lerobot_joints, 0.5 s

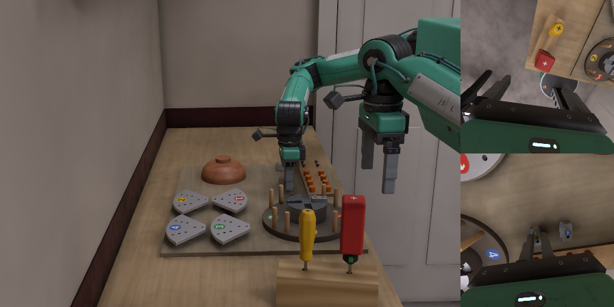R joints 70 39 -89 113 -109 85 -102, 497 -134 38, 1 0 -100, -7 -100 0, 16. L joints 49 74 -26 123 94 -115 44, 430 418 277, 0 0 -100, 0 -100 0, 110. Torso joints 692. Base. Camera 743 1322 635, -5 -95 -32, -100 6 -2
{"right_j1.pos": 70.3, "right_j2.pos": 38.8, "right_j3.pos": -88.9, "right_j4.pos": 112.8, "right_j5.pos": -109.2, "right_j6.pos": 85.2, "right_j7.pos": -101.5, "right_grip.pos": 14, "left_j1.pos": 48.8, "left_j2.pos": 74.2, "left_j3.pos": -26.5, "left_j4.pos": 122.9, "left_j5.pos": 93.9, "left_j6.pos": -115.1, "left_j7.pos": 43.6, "left_grip.pos": 100, "t1.pos": 691.8, "forward.pos": 0.0, "left.pos": 0.0, "turn_left.pos": 0.0}

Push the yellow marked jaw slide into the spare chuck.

{"right_j1.pos": 74.0, "right_j2.pos": 37.7, "right_j3.pos": -84.4, "right_j4.pos": 115.1, "right_j5.pos": -103.9, "right_j6.pos": 90.8, "right_j7.pos": -87.5, "right_grip.pos": 0, "left_j1.pos": 48.7, "left_j2.pos": 74.3, "left_j3.pos": -26.4, "left_j4.pos": 122.9, "left_j5.pos": 93.9, "left_j6.pos": -115.1, "left_j7.pos": 43.5, "left_grip.pos": 100, "t1.pos": 691.9, "forward.pos": 0.0, "left.pos": 0.1, "turn_left.pos": 0.0}
